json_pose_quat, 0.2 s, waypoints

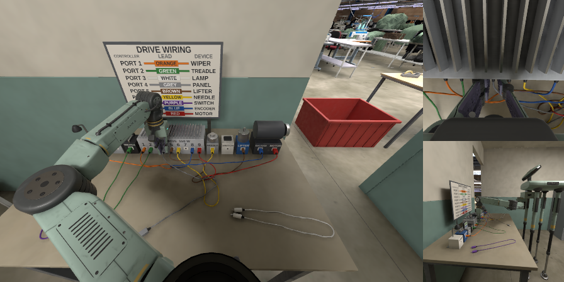R 760 230 57, 1 0 -100, 1 -100 0, 15. Base. Head 0 40. Camera 241 0 542, 77 0 -64, 0 -100 0
{"arm": {"position": [0.760, 0.230, 0.057], "rotation": [0.000, 1.000, 0.003, 0.007], "gripper": 0.015}, "base": [0.000, 0.000, 0.000], "head": [0.000, 0.697]}

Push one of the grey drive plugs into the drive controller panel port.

{"arm": {"position": [0.760, 0.230, 0.056], "rotation": [0.000, 1.000, 0.003, 0.002], "gripper": 0.030}}
